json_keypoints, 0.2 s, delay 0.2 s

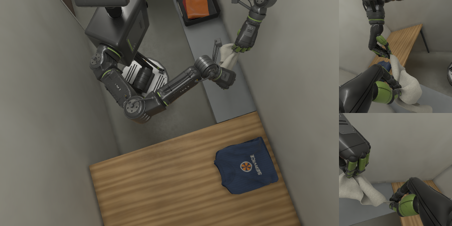R 571 -50 415, -2 24 -97, 100 9 0, 0, tips 15 38 125, 22 50 126, 8 47 125, -13 47 122, -28 49 109. L 571 107 418, 0 1 -100, -8 100 1, 0, tips 15 -38 125, 22 -50 126, 7 -50 127, -12 -47 122, -27 -49 109. Base. Camera 450 -398 1218, -5 12 -99, 92 40 0
{"right": {"points": [573.8, -79.1, 531.3, 561.1, -51.1, 414.9, 581.0, -49.3, 414.9], "thumb": [15.3, 37.9, 125.1], "index": [21.8, 50.4, 125.7], "middle": [7.5, 46.9, 124.6], "ring": [-12.6, 47.0, 121.9], "little": [-27.9, 49.0, 109.0]}, "left": {"points": [571.3, 105.2, 537.6, 570.7, 116.5, 417.8, 572.3, 96.6, 417.5], "thumb": [14.8, -37.8, 124.9], "index": [21.7, -50.1, 125.6], "middle": [6.6, -50.4, 127.1], "ring": [-12.3, -46.9, 121.7], "little": [-27.2, -49.2, 108.9]}, "base": [0.0, 0.0, 0.000]}

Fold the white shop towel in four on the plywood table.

{"right": {"points": [573.6, -77.1, 531.1, 560.6, -49.2, 414.7, 581.0, -47.3, 414.7], "thumb": [20.3, 75.6, 105.5], "index": [18.7, 28.8, 115.2], "middle": [4.7, 37.6, 119.6], "ring": [-12.6, 46.9, 121.9]}, "left": {"points": [571.3, 105.1, 537.8, 570.7, 116.5, 417.9, 572.3, 96.6, 417.7], "thumb": [20.2, -75.4, 105.6], "index": [19.0, -28.9, 115.7], "middle": [4.8, -36.8, 119.7], "ring": [-12.2, -46.7, 121.6], "little": [-27.2, -49.4, 108.8]}}
